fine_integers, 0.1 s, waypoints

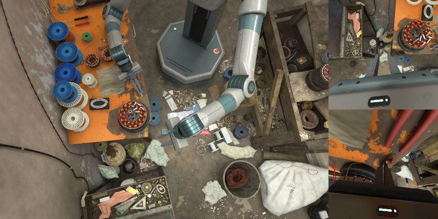R 650 -26 737, 25 53 -81, -90 43 0, 4. L 828 235 880, 35 -29 -89, -64 -77 0, 30. Camera 892 283 1897, -19 -12 -97, -52 85 0
64973,-2570,73676,-13773,21737,4472,408,82786,23466,88017,27351,-9926,6562,3009

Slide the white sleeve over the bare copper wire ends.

64972,-2567,74676,-13805,21747,4461,0,82841,23421,88005,27298,-9950,6644,3009
